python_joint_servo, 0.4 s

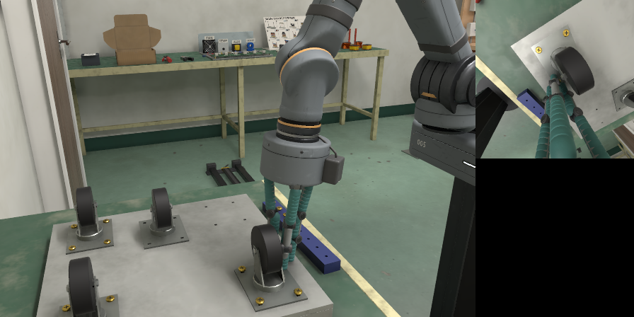R joints -28 20 27 127 -4 23 -105, 529 120 826, 12 3 -99, 96 25 12, 19. Torso joints 695. Base. Camera 754 651 1215, -26 -90 -36, -96 29 -2
arm.servo_j([-0.483, 0.351, 0.470, 2.208, -0.062, 0.395, -1.833])
arm.gripper.move(0.019)
torso.move(0.695)
base.move(0.000, 0.000, 0.000)

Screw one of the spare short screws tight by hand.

arm.servo_j([-0.278, 0.126, 0.477, 2.195, 0.100, 0.442, -2.540])
